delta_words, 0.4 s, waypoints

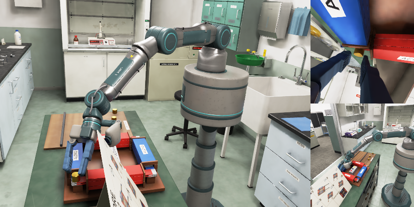R -206 513 733, -9 65 -76, 99 0 -11, 31. Base. Camera 1492, 2 35 94, 100 -6 0

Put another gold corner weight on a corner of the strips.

R right 6 up 27 away 46 tipaway 0
